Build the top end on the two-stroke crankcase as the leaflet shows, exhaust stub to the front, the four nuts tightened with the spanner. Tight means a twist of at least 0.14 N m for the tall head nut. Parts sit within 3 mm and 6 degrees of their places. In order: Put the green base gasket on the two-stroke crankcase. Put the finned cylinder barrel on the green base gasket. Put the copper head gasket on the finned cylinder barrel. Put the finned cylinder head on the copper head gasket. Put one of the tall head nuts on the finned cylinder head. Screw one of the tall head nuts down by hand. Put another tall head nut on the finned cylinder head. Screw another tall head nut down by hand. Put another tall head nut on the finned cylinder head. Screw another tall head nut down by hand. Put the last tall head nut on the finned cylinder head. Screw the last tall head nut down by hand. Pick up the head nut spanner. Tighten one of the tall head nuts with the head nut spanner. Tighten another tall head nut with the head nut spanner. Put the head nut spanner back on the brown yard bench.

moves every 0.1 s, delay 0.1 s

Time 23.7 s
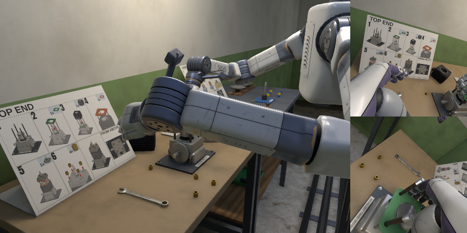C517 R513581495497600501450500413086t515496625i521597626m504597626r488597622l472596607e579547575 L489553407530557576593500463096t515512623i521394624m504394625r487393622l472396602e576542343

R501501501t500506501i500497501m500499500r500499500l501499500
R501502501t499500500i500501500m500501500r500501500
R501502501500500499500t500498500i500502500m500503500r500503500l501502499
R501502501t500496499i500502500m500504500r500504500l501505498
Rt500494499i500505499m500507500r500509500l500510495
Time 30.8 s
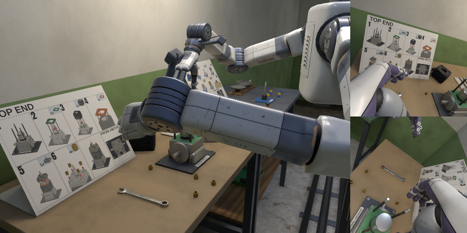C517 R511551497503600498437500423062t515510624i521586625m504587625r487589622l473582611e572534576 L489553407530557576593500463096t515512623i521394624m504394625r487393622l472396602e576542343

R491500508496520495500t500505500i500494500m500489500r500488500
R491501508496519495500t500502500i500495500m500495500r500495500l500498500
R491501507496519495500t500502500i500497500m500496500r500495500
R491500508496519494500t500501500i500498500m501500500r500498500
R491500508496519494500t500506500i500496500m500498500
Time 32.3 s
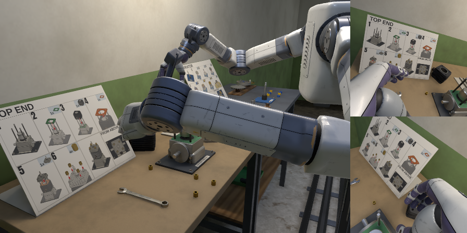C517 R499551508505593463401510510040t515519624i521574625m504574625r487575622l473577609e575538578 L489553407530557576593500463096t515512623i521394624m504394625r487393622l472396602e576542343

R493501508493519499500
R493501508493519499500
R493501508494519499500
R493500508494519500500
R493501507494519500500
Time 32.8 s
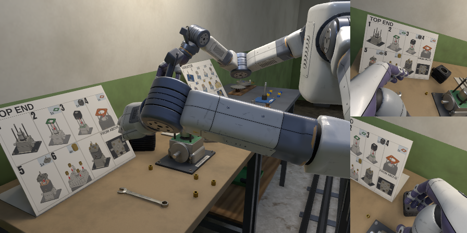C517 R495551512492588453410514541040t515519624i521574625m504574625r487575622l473577609e576541577 L489553407530557576593500463096t515512623i521394624m504394625r487393622l472396602e576542343

R493501507494519501500
R493500507494519502500e501505498
R494501507494519504500
R494501507495519504500
R494501507495519504500
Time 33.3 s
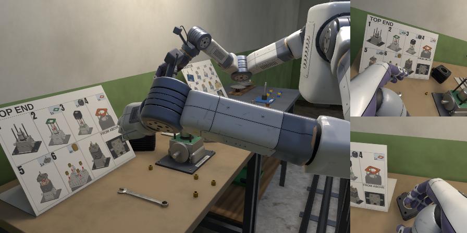C517 R490551515472582449427517567040t515519624i521574625m504574625r487575622l473577609e577545575 L489553407530557576593500463096t515512623i521394624m504394625r487393622l472396602e576542343

R494500507495519504500
R494501505495519505500
R493501505495519505500
R493501506495519504500
R493501506495519504500e496505490
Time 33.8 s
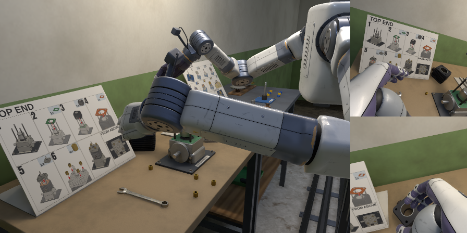C517 R486551519450574455452519585040t515519624i521574625m504574625r487575622l473577609e576549570 L489553407530557576593500463096t515512623i521394624m504394625r487393622l472396602e576542343

R493504507495519504500e496505490
R491510508495518505500
R486525512496515504500
R481540515498510502500
R480550517499506501500e510514497
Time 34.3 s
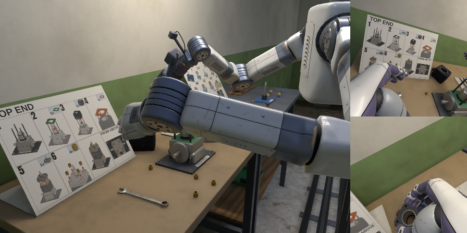C517 R481558524434567467477524594040t515519624i521574625m504574625r487575622l473577609e576554565 L489553407530557576593500463096t515512623i521394624m504394625r487393622l472396602e576542343

R481552517e510512500
R482551516e509511499
R484547515e507510497
R486539512
R489531510
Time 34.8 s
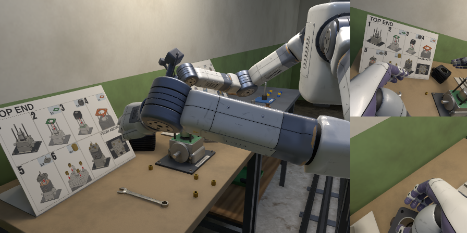C517 R471582532432566469480524595040t515519624i521574625m504574625r487575622l473577609e580559563 L489553407530558576593500463096t515512623i521394624m504394625r487393622l472396602e576542343

R493518506
R498507502
hold
hold
R500500500
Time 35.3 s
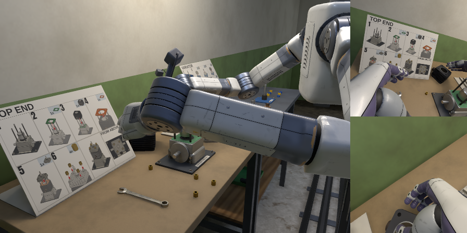C517 R469588534432566469480524595040t515519624i521574625m504574625r487575622l473577609e580560563 L489553407530557576593500463096t515512623i521394624m504394625r487393622l472396602e576542343

R500505500
R500512500
R500519500500499500500
R500521500
R500520501e502503498
